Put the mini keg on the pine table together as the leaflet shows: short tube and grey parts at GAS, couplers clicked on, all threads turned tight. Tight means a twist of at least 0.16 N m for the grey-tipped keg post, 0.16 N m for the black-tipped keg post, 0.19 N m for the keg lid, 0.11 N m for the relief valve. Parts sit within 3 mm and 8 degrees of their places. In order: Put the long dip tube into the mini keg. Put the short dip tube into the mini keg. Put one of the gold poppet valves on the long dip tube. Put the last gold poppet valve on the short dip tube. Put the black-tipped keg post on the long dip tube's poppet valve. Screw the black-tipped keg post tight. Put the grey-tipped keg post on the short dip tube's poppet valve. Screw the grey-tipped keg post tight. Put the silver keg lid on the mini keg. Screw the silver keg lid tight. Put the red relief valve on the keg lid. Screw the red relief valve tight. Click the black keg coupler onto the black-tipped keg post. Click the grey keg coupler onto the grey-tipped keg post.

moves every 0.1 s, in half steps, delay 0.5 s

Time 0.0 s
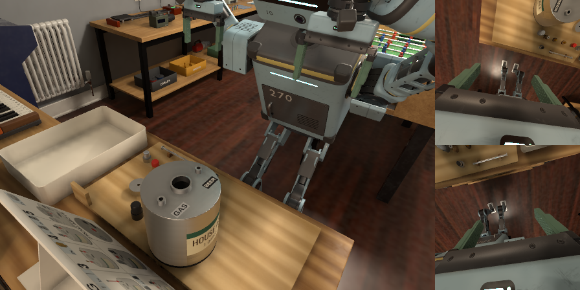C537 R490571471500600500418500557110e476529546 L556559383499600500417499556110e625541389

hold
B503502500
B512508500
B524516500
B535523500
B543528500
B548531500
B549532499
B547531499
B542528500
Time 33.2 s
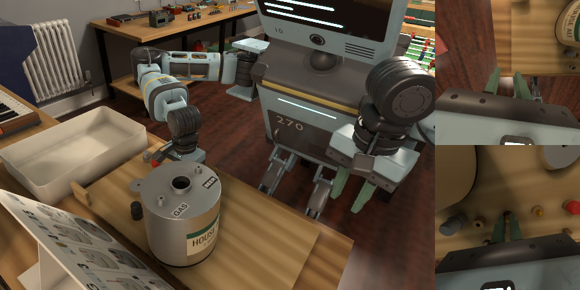C537 R482652401500600500418500557010e446587468 L561592334499600499436500576030e637557331

R503452495
R511426485
R519410473
R523400468e513450460
R524400467e516448457
R523400462e521448454
R523402459e524448454
R523404449
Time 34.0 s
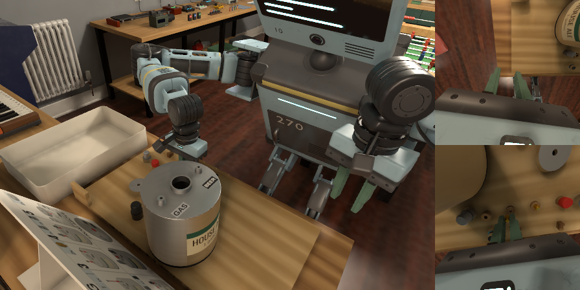C537 R484638398500600499418500557010e447582465 L561592334500600499436500576030e637557331

R521412441501500502500
R516428426
R511448420
R507474434
R503490453
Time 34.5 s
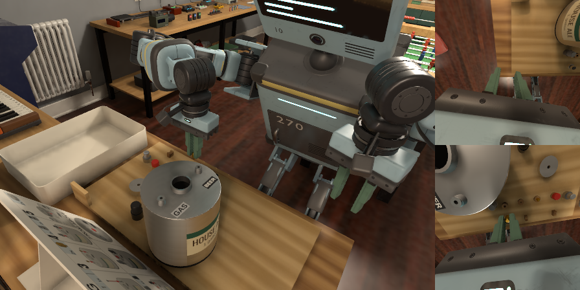C537 R490611387501600500418501557010e452568453 L561592334500600499436500576030e637557331

R499498477
hold
hold
hold
hold
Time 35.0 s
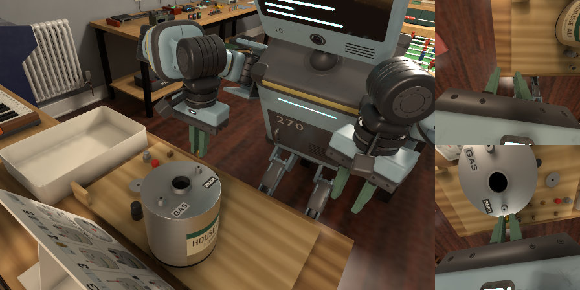C537 R493599369500600501418500557010e462562437 L561592334500600499436500576030e637557331

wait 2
R500510500
R500518500
R500522500
R500520500e497500505
R500516500e498498504
R500510500e497504503
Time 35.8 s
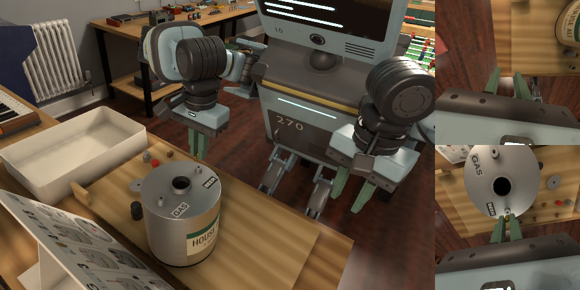C537 R493600368500600500418500557010e462562436 L561592334499600499436500576030e637557331

R500508500
R500506500
hold
hold
hold
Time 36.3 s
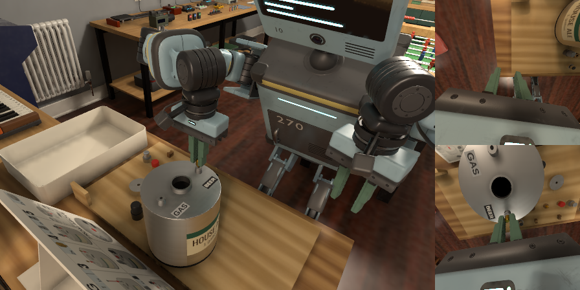C537 R493605368500600500418500557010e461563437 L561592334499600499436500576030e637557331

R500504500
R500508500
hold
R500502500500500500512
hold
R500502500
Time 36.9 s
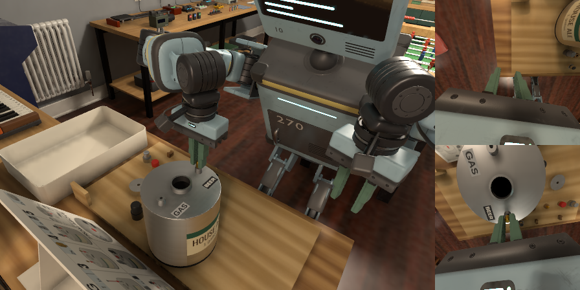C537 R493606368500600500418500557010e461564437 L561592334499600499436500576030e637557331

hold
hold
hold
R498480501
R496466511500500500504
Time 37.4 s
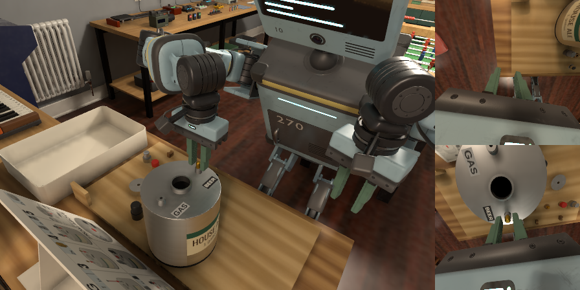C537 R493607368500600500418500557022e461564437 L561592334499600499436500576030e637557331

R489478540
R477504572
R466526584
R462540582e459524584
R463554573
R462564566
R461572559
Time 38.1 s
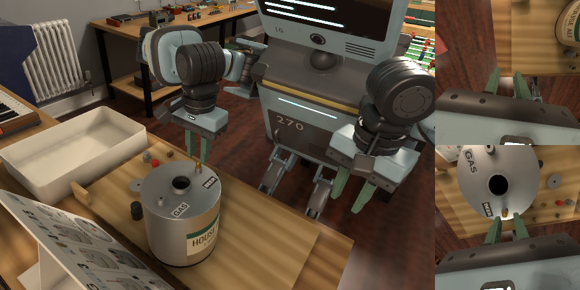C537 R492602374500600500418500557026e457564444 L561592334499600499436500576030e637557331

R460576555
R460578552
R460578549499500498500e490538569
R464572544e495530562
R468562537
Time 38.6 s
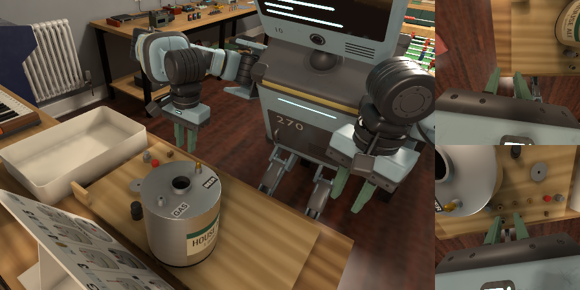C537 R481616394500600500418500557026e448573465 L561592334499600499436500576030e637557331

R477544525
R486526514
R494512508
hold
hold
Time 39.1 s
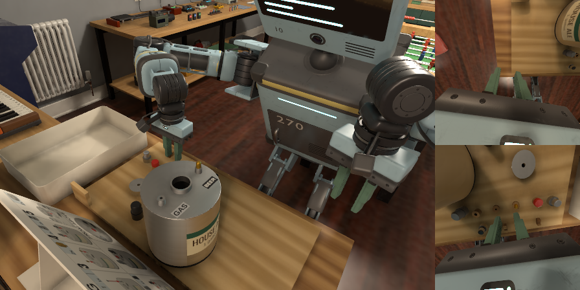C537 R471636408500600500418501557026e446583482 L561592334499600499436500576030e637557331

hold
hold
hold
hold
R500516497
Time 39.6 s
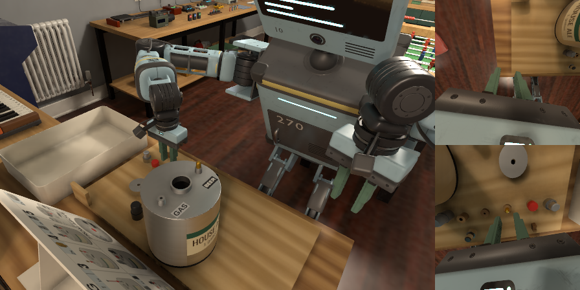C537 R469641411500600500418500557026e446585485 L561592334499600499436500576030e637557331

R500532497
R499540498503498500500
R499540498
R502536499500500500500
R500528500
R498516501
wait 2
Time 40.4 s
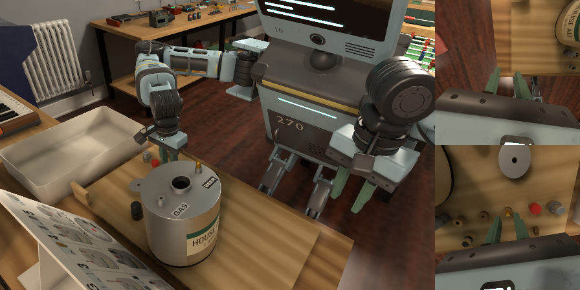C537 R468648411500600501417500556026e445588483 L561592334499600499436500576030e637557331

R500498500500500500474
hold
hold
hold
hold
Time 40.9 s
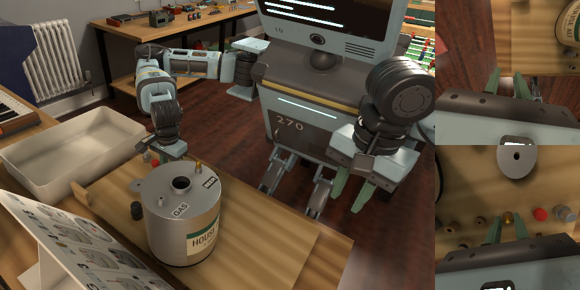C537 R468653411500600501417500556026e445589483 L561592334499600499436500576030e637557331

hold
R499478496
R497454487
R490434464e500470469
R484424443e500460450
R480416433
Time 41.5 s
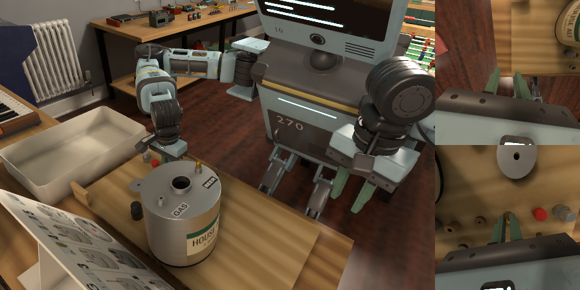C537 R468653411500600501417500556010e445589483 L561592334499600499436500576030e637557331

R480416430
R481416427
R482416426498500501500
R487418422
R494422419
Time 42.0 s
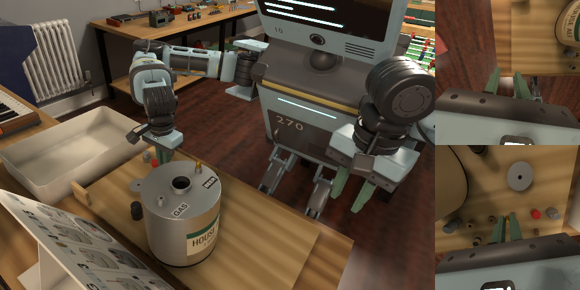C537 R465635400500600501417500556010e446582474 L561592334499600499436500576030e637557331

R505428412
R515436409e547460410
R528448406e556464408
R541460406e565472406
R548472408e572478408
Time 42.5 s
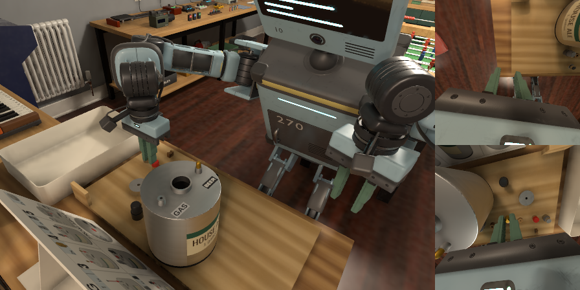C537 R461613379501600500417500556010e451572454 L561592334500600499436500576030e637557331

R547480413
R537490435
R524500457
R509504479
hold
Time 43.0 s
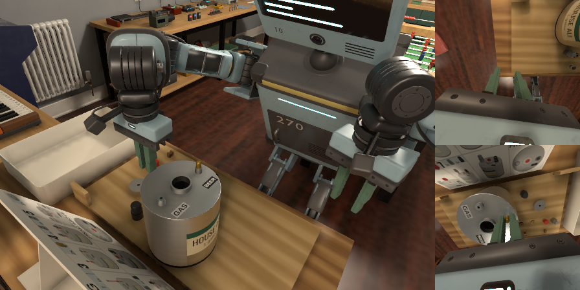C537 R469600354501600501417500556010e467564429 L561592334500600499436500576030e637557331

hold
hold
hold
hold
R500500500
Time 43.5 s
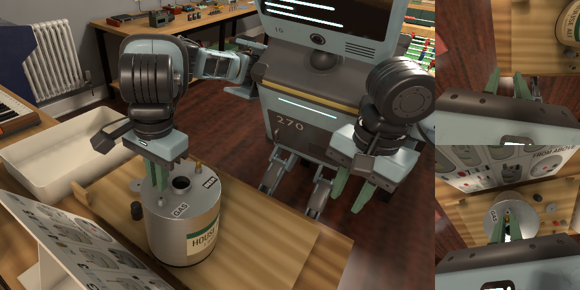C537 R475599344500600500417500556010e477563419 L561592334500600499436500576030e637557331

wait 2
R500510500
R501518502
R501522502
R500520500
R500518500
R500512500
R500508500
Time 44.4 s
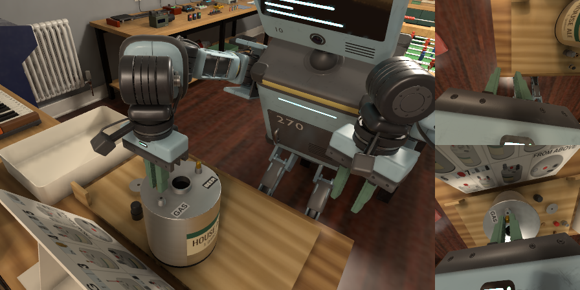C537 R475601344500600500417500556010e476564419 L561592334499600499436500576030e637557331

R500506500
R500504500
hold
hold
R500504500
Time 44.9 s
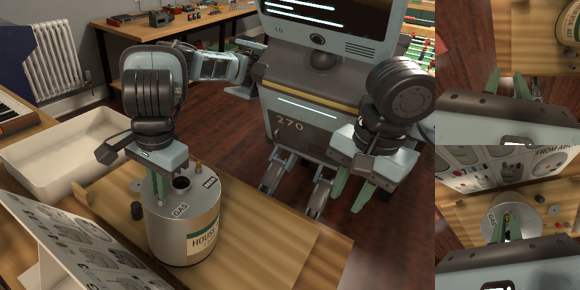C537 R475605344500600500417500556010e474566420 L561592334499600499436500576030e637557331

R500508500
hold
R500502500500500500512
hold
hold
hold
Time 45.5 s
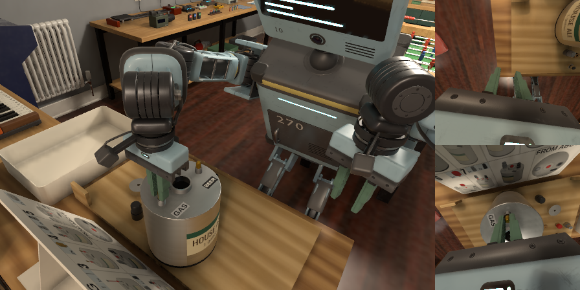C537 R475606344500600500417500556010e474567420 L561592334499600499436500576030e637557331

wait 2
R503478503
R505460512500500500516
R519466541
R532486569
R539494590
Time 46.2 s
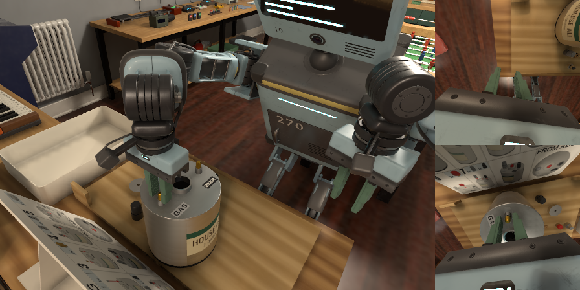C537 R475607344500600500417500556022e474567420 L561592334499600499436500576030e637557331

R544496599500500500500
R549504602e454494573
R550516602
R546534598
R542552590
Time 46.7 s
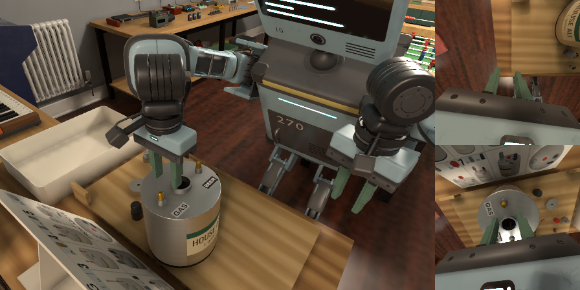C537 R480600354500600500417500556038e466564430 L561592334499600499436500576030e637557331

R537570581
R535580573e477528541
R531586565
R529590559
R524590550
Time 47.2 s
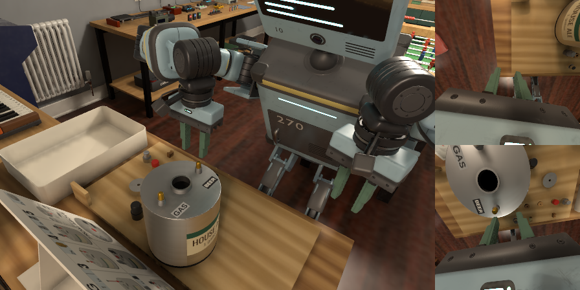C537 R493605380499600499417500556038e455566448 L561592334499600499436500576030e637557331

R519584541
R515564530e494526508
R510540518
R505520509
hold
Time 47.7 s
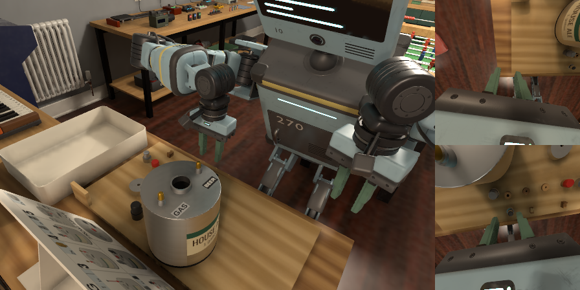C537 R502627398500600500417500556038e450575456 L561592334499600499436500576030e637557331

hold
hold
hold
hold
hold
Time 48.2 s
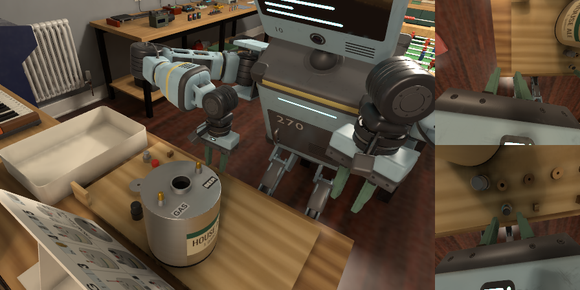C537 R504639404500600500417500556038e449580457 L561592334499600499436500576030e637557331

R502516499500502500500
R503532497
R503540497
R500538497
R500534497
R500528500
R500516500
hold
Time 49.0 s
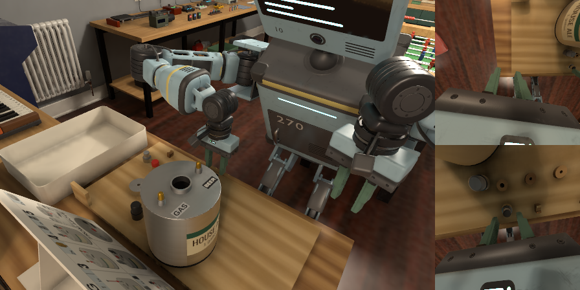C537 R505643404500600500418500557038e449583456 L561592334499600499436500576030e637557331

hold
R500500500500500500462
hold
hold
hold
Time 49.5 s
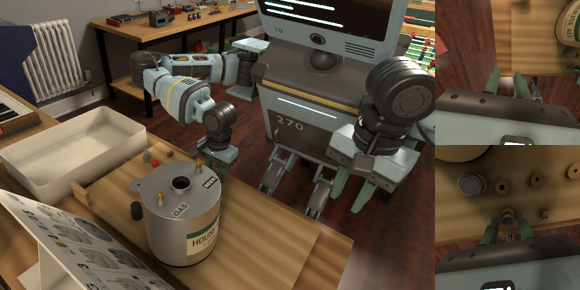C537 R505651403500600500418500557038e449586455 L561592334499600499436500576030e637557331

hold
hold
R499480496
R498456491500498500500
R495434475500496500500e505458490
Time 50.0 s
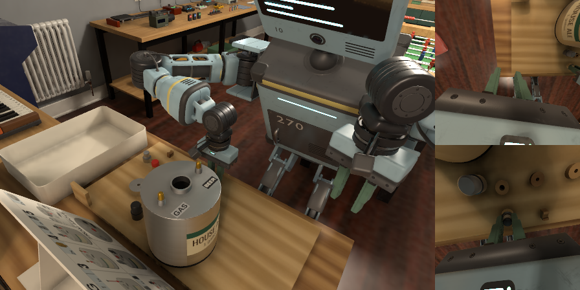C537 R505651403500600500418500557018e449586455 L561592334499600499436500576030e637557331

R492422462500496500500
R490414457500494500500
R491412455500494500500
R491410455500494500500
R491410455500494500500e519456476
R488412455500494500500e522454476
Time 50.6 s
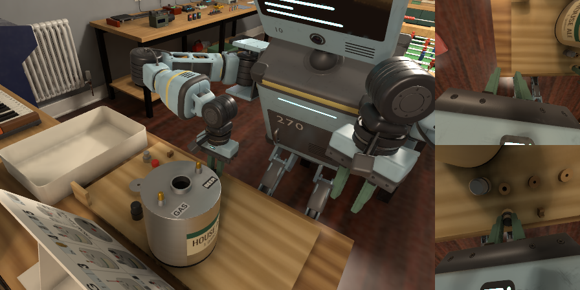C537 R504640400500600500417500555018e450579454 L561592334500600499436500576030e637557331

R488412452500494500500e525458471
R487414451500492500500e527462470
R486420449500492500500
R478436446500494503500
R475456445498496501500
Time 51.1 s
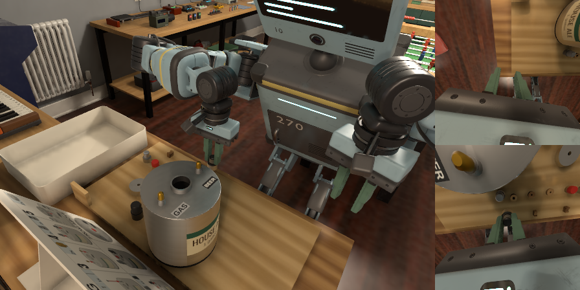C537 R501616388501600500414501551018e454568447 L561592334499600499436500576030e637557331

R477486457500498500500
R481508471500498500500
R488512486
hold
hold
